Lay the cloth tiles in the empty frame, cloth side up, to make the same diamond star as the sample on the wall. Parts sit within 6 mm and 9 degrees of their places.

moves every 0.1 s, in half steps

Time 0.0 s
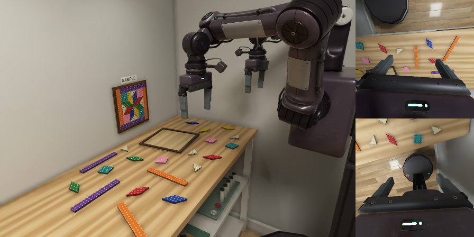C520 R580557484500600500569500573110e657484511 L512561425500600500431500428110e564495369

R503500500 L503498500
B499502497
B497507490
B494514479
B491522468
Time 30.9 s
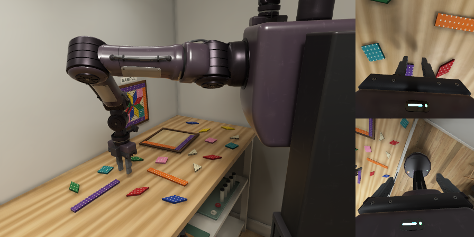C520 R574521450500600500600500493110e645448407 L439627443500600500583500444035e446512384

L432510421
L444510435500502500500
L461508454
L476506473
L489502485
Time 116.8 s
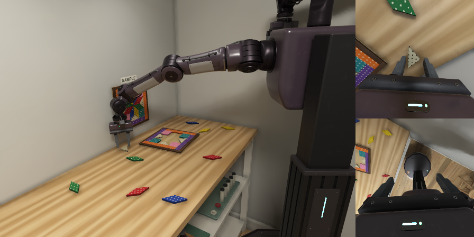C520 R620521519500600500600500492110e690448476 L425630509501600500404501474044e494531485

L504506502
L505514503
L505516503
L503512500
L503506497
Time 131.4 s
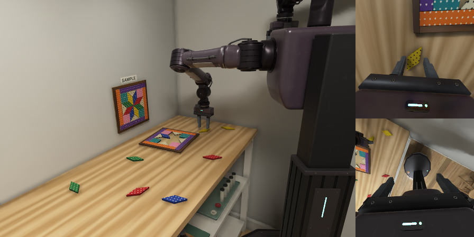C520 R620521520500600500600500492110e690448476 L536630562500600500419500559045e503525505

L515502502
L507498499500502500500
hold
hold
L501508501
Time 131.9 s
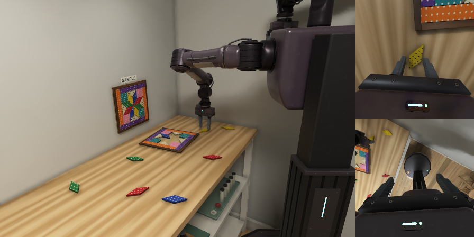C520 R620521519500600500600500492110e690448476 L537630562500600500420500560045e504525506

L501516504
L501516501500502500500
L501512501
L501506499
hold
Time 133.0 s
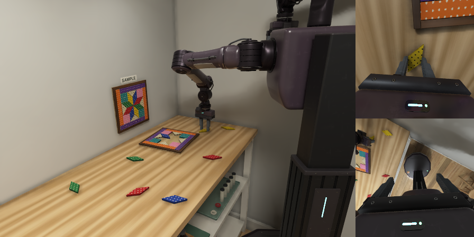C520 R620521519500600500600500492110e690448476 L537634563500600500421500561034e505526508

hold
L500496497
L497482497
L492470494500502500500
L471468486500508500500
L448474474500516500500
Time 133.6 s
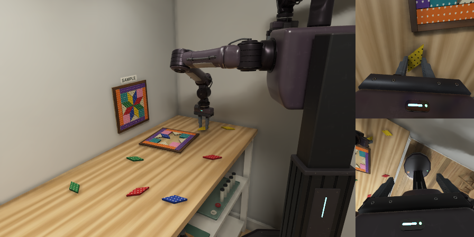C520 R620521519500600500600500492110e690448476 L534629562500600500422500563034e502525504

L423480465500522500500
L405486456500526500500
L399492453500528500500
L399496453500528500500
L401498455500528500500
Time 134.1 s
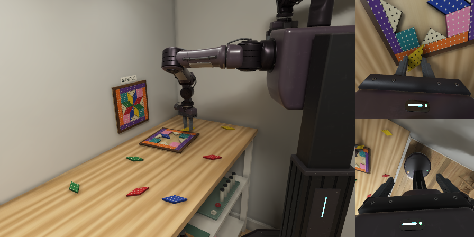C520 R620521519500600500600500492110e690448476 L508626550501600500440500580034e494522486

L401498455500528500500
L401500455500530503500
L402502456501528501500
L413506460500524500500
L428508465500522500500
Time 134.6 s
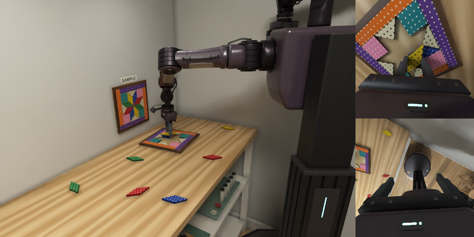C520 R620521519500600500600500492110e690448476 L482628539501600500462500593034e491522474

L450508477501516501500
L471506486500510503500
L488502492
L497498497
hold
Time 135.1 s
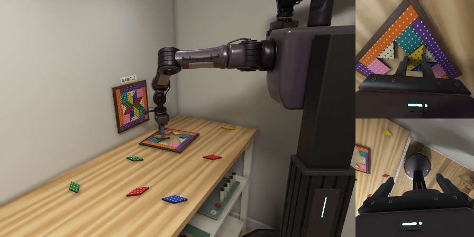C520 R620521519500600500600500492110e690448476 L473629535500600500470500595034e491522474

hold
L502500496501500499500
L502502496
L502506496
L501508499
L501506499
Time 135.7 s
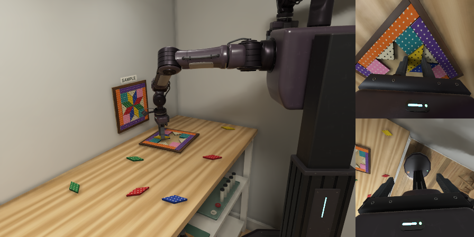C520 R620521519500600500600500492110e690448476 L473631535500600501470499595034e491522474

L500502497500500500510
L500500497500500500505
L500498497
hold
hold
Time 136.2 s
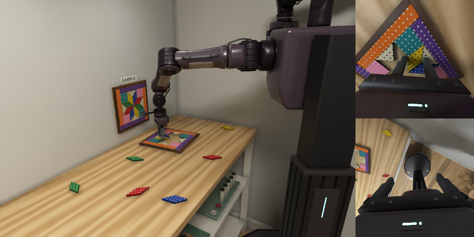C520 R620521519500600500600500492110e690448476 L473631535500600500470500596043e491522474

hold
hold
hold
L492488483500502500500
L481478461499504501506
L467476436500506500500
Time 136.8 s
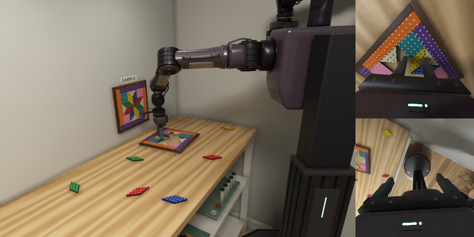C520 R620521520500600500600500492110e690448476 L471629532500600500472500596039e491521470

L456480418500508500500
L453488408500510500500
L454492410500510500500
L454494412500508500500e503494449
L452498414500508500500
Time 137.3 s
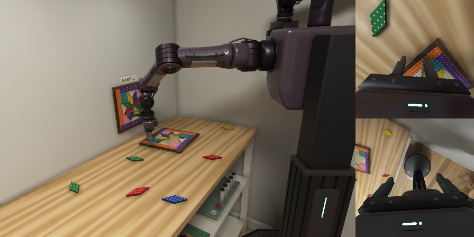C520 R620521519500600500600500492110e690448476 L458626508500600500480500598045e491518454

L453504411500510500500
L453508411500510500500
L459510421500508500500
L467510436501506501500
L477508453
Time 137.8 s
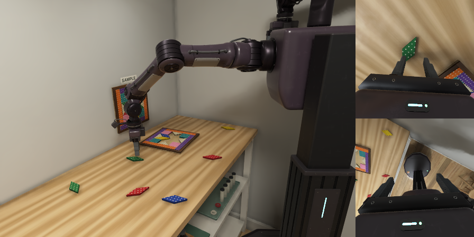C520 R620521519500600500600500492110e690448476 L446629487500600500488500599045e493516447

L486506469500502500500
L494502487
hold
hold
hold
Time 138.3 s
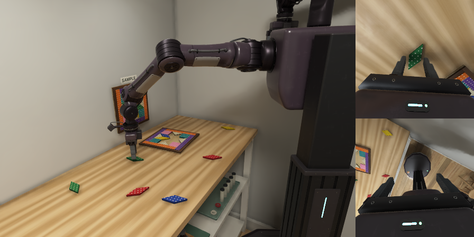C520 R620521519500600500600500492110e690448476 L444630483501600500489500599045e493516447

L504506499
L506514500500498500500
L504516502
L503512500e496512504
hold
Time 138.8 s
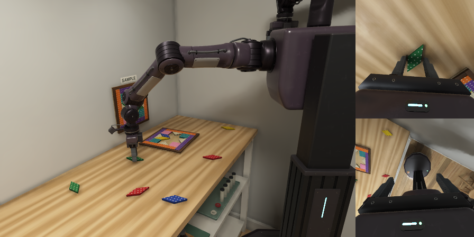C520 R620521519500600500600500492110e690448476 L444634484501600500488500599045e492517448

L502500496
hold
L503498497501500501460
L503498500501500501460
L501498499500500500460
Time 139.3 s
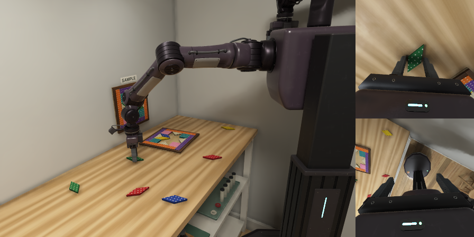C520 R620521519500600500600500492110e690448476 L444634484500600500488500599045e493518448

hold
hold
L503496497500500500464
L504494499
L504484502500498500500
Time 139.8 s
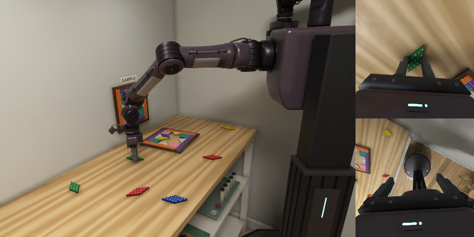C520 R620521519500600500600500492110e690448476 L444633483501600500488500599034e493518448

L508472506500496500500
L521468521500488500500
L539472540500480500500
L556480560500472500500
L565486573500464500500
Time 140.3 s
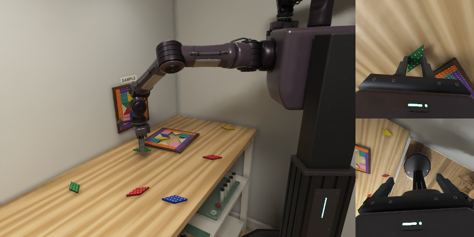C520 R620521519500600500600500492110e690448476 L454627494500600500470500595034e493516445

L571492579500462500500
L571496579500462500500e490520528
L569498578500462500500
L569498578500462500500
L571500576500462500500
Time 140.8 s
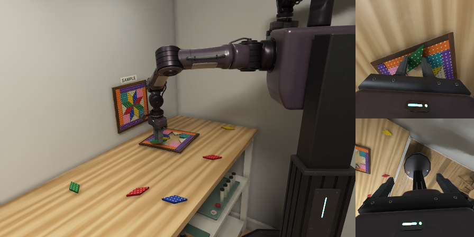C520 R620521519500600500600500492110e690448476 L473626516500600500438500579034e492520453

L572498578500462500500
L572500578500462500500
L569502575501464499500
L560506567501468499500
L549508555500472500500
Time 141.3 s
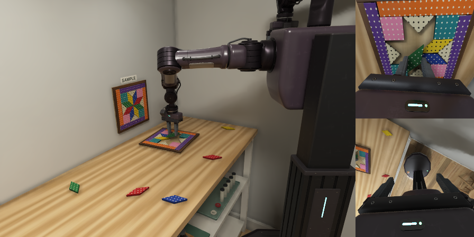C520 R620521519500600500600500492110e690448476 L490628537500600500416500554034e491522471

L536508537500480500500
L526506523501488501500
L514502509501494501500
hold
hold
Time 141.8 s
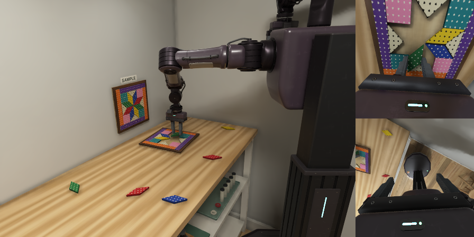C520 R620521519500600500600500492110e690448476 L495629542500600500412500547034e492522477

hold
L497500497500498500500
L496502496
L497506497
L500508497
